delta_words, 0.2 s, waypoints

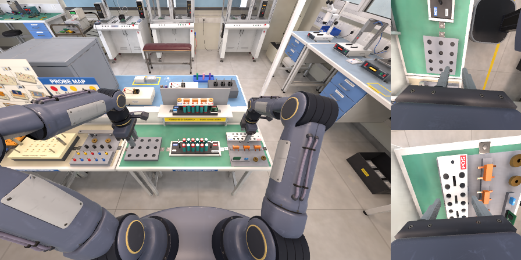R 290 654 514, 0 100 0, 0 0 -100, 76. L -272 510 367, 0 100 0, 0 0 -100, 30. Base. Head 0 50. Camera 696, 0 77 64, 100 0 0

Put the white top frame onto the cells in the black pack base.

R left 1 down 12 tipaway 0 L right 0 B500500500
